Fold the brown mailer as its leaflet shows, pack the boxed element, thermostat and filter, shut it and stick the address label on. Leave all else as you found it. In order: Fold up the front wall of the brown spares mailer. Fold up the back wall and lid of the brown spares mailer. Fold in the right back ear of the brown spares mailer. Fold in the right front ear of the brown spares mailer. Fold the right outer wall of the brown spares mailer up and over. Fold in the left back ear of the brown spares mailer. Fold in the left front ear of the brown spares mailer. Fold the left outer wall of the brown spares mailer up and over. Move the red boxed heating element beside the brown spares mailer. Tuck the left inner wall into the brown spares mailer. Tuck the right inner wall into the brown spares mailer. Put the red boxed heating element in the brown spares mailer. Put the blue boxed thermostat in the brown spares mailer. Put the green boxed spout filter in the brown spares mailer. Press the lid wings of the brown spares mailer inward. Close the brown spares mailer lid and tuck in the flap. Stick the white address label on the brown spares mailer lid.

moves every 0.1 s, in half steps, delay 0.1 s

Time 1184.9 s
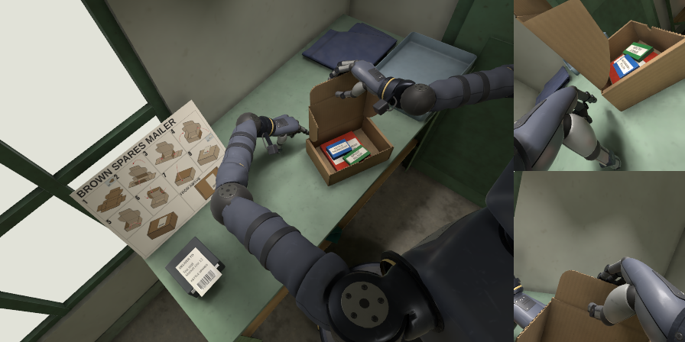C558 R528660414438570535471438573026t515526624i521567626m504567626r487567622l472570609e646647389 L496716408515598508413517454072t515512623i515394624m506456574r490460566l478461559e460648322

Rt500504500i500494500m500494500r500494500l500495500
Rt500504500i500494500m500494500r500494500l500495500
Rt500504500i500493499m500494499r500494500l500495500
Rt500504500i500493499m500494499r500494500l500495500
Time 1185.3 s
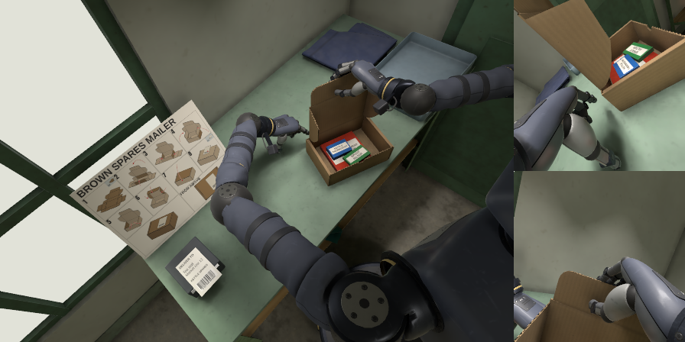C558 R528660414438570535471438573014t515531624i521560626m504560626r487559622l472564609e646647389 L496716408515598508413517454072t515512623i515394624m506456574r490460566l478461559e460648322

Rt500499500i500499500m500495500r500494500l500495500
Rm500496500r500494499l500494500
Rm500495500l501494500
Rt501510497i500494498m500499499l501495500
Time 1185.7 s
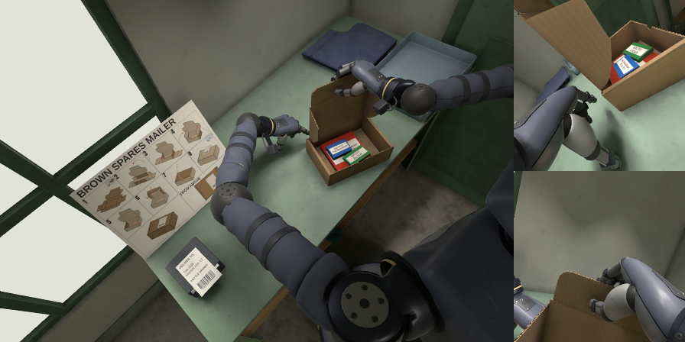C558 R528660414438570535471438573011t515530624i521558626m504553625r487552622l472557609e646647390 L496716408515598508413517454072t515512623i515394624m506456574r490460566l478461559e460648322

Rt503528490i499485494m501496497r500499500l501498499
Rt505541480i499479490m501493495l501497499
Rt505540478i499480490m501492495
Ri500478489m500492496r500499500
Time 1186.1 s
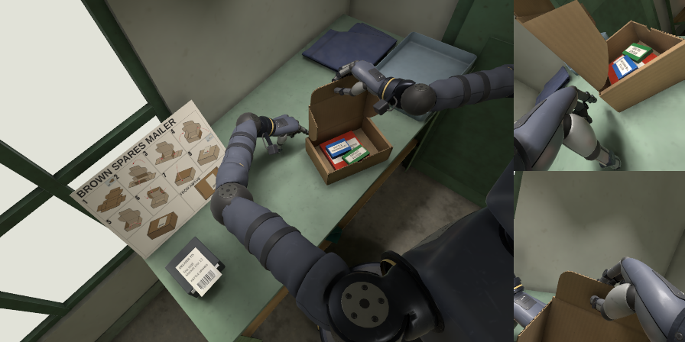C558 R528661414438570535471438573000t515539622i519553624m505551623r487550621l473553609e646647390 L496716408515598508413517454072t515512623i515394624m506456574r490460566l478461559e460648322

R500500497511500504500t504529485i501480491l499499500
R502502493522500509500t503523489i501483493m500493497r500499500
R506504491524500512500e507526490
R506504488525500513500l500499500
